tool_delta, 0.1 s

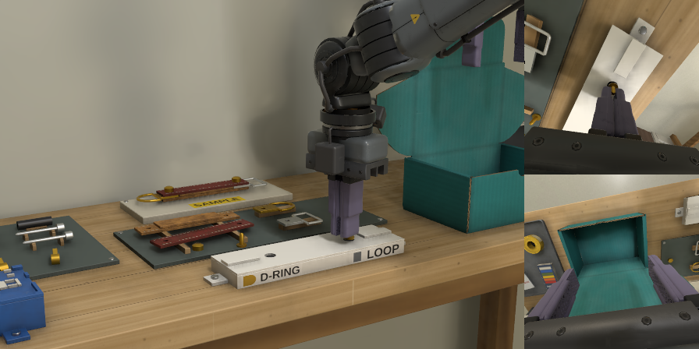R 340 121 1155, 0 100 0, -86 0 -51, 94. L 107 322 985, 0 100 0, 74 0 -68, 5. Base. Camera 358, 0 25 97, 100 0 0

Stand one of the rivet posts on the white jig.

R500500500 L500500495500500500495 B500500500
